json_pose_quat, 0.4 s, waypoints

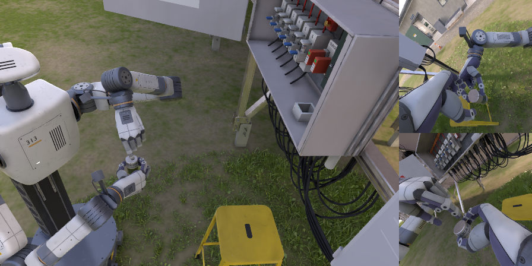R 425 97 1082, -68 68 -25, 71 71 0, 34, tips 15 22 124, 24 71 125, 6 71 125, -10 43 56, -22 42 50. L 413 106 1137, 5 7 -100, -79 61 0, 38, tips 15 -10 124, 15 -83 125, 6 -44 75, -10 -40 66, -21 -39 60. Base. Camera 892 -340 1796, -34 66 -67, 85 52 8
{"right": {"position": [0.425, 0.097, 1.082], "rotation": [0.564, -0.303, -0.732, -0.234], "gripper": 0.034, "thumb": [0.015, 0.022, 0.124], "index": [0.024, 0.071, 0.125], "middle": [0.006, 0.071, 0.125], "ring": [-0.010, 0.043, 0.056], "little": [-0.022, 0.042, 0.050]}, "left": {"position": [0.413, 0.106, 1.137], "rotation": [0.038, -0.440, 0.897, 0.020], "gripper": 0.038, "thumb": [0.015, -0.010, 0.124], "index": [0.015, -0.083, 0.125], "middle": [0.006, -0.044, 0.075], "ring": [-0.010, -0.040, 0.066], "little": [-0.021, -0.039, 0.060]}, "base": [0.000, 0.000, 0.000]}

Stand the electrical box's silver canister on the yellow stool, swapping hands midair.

{"right": {"position": [0.425, 0.098, 1.082], "gripper": 0.019, "thumb": [0.016, 0.039, 0.120], "index": [0.023, 0.062, 0.123], "middle": [0.006, 0.064, 0.123], "ring": [-0.010, 0.044, 0.055]}, "left": {"position": [0.412, 0.107, 1.137], "rotation": [0.039, -0.441, 0.897, 0.019]}, "base": [0.000, 0.000, -0.072]}
